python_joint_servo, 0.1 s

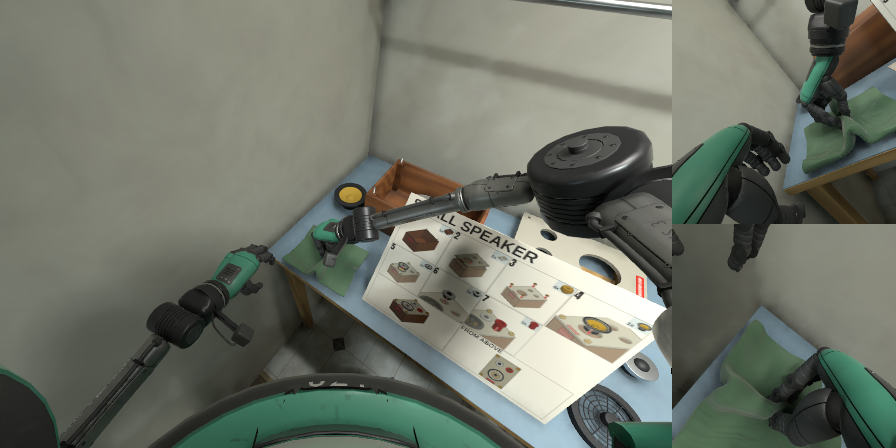R joints 82 17 -128 81 47 -17 51, 463 20 21, 1 -1 -100, 61 79 0, 2, tips 14 32 125, 26 47 125, 8 51 126, -10 43 56, -22 42 51. L joints -31 32 -8 124 19 -23 3, 367 166 85, 39 -15 -91, -84 35 -42, 46, tips 15 -17 124, 21 -77 125, 4 -77 125, -13 -77 121, -27 -79 109. Torso joints 354. Base. Head 0 50. Camera 88 -11 627, 62 1 -78, 0 -100 -1
right.servo_j([1.438, 0.289, -2.234, 1.420, 0.822, -0.300, 0.884])
right.gripper.move(0.002)
right.move_thumb(0.014, 0.032, 0.125)
right.move_index(0.026, 0.047, 0.125)
right.move_middle(0.008, 0.051, 0.126)
right.move_ring(-0.010, 0.043, 0.056)
right.move_little(-0.022, 0.042, 0.051)
left.servo_j([-0.537, 0.552, -0.139, 2.171, 0.325, -0.408, 0.049])
left.gripper.move(0.046)
left.move_thumb(0.015, -0.017, 0.124)
left.move_index(0.021, -0.077, 0.125)
left.move_middle(0.004, -0.077, 0.125)
left.move_ring(-0.013, -0.077, 0.121)
left.move_little(-0.027, -0.079, 0.109)
torso.move(0.354)
base.move(0.000, 0.000, 0.000)
head.move(-0.002, 0.872)

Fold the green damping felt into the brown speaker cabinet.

right.servo_j([1.445, 0.295, -2.232, 1.432, 0.824, -0.303, 0.883])
right.gripper.move(0.000)
right.move_thumb(0.018, 0.067, 0.111)
right.move_index(0.019, 0.034, 0.119)
right.move_middle(0.004, 0.036, 0.117)
right.move_little(-0.021, 0.042, 0.051)
left.move_index(0.021, -0.078, 0.126)
left.move_middle(0.004, -0.078, 0.125)
left.move_little(-0.028, -0.079, 0.109)
